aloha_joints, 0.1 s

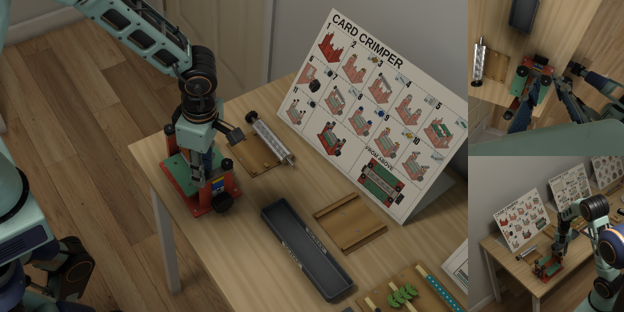R joints 5 22 -17 120 11 39 25, 416 -133 144, 1 1 -100, -81 -59 -1, 33. Torso joints 375. Base. Camera 63 -766 1104, 35 51 -78, 83 -56 1
[0.082, 0.381, -0.296, 2.095, 0.190, 0.689, 0.431, 0.24, 0.375, 0.000, 0.000, 0.000]

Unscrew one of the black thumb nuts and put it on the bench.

[-0.022, 0.391, -0.415, 2.100, 0.259, 0.689, 0.885, 0.24, 0.375, 0.000, 0.000, 0.000]
